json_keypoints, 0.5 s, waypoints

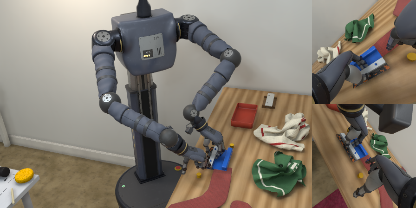R 618 -28 40, 1 6 -100, 24 97 6, 71, tips 15 -12 123, 15 105 124, 7 43 74, -10 40 66, -21 39 59. L 547 93 26, 0 0 -100, -69 -73 0, 16, tips 15 -30 124, 24 -61 126, 7 -61 125, -11 -42 56, -22 -42 51. Camera 1695 -594 1025, -82 31 -48, 39 92 -7
{"right": {"points": [617.0, -34.8, 159.9, 607.3, -72.0, 37.5, 628.9, 16.5, 42.8], "thumb": [14.5, -11.8, 122.8], "index": [14.9, 105.3, 123.8], "middle": [6.6, 43.5, 74.3], "ring": [-10.0, 40.3, 65.8], "little": [-21.1, 38.8, 59.4]}, "left": {"points": [547.6, 93.6, 146.3, 535.1, 80.3, 26.3, 559.5, 106.2, 26.2], "thumb": [14.8, -30.2, 124.3], "index": [24.1, -60.7, 126.2], "middle": [6.7, -61.0, 125.0], "ring": [-10.5, -42.4, 56.2], "little": [-21.9, -42.1, 50.9]}}

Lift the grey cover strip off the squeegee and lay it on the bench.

{"right": {"points": [617.6, -34.8, 159.5, 611.1, -58.5, 37.8, 626.1, 2.9, 41.6], "thumb": [14.8, 9.2, 115.4], "index": [14.9, 87.9, 121.7], "middle": [6.1, 43.7, 75.0], "ring": [-10.0, 40.3, 66.0], "little": [-20.8, 38.8, 59.4]}, "left": {"points": [548.8, 94.4, 165.3, 541.1, 86.7, 45.4, 555.5, 102.0, 45.3], "thumb": [15.7, -41.9, 121.3], "index": [22.8, -52.9, 123.9], "middle": [6.3, -56.8, 123.2], "ring": [-10.7, -42.6, 55.9], "little": [-21.4, -41.7, 51.1]}}
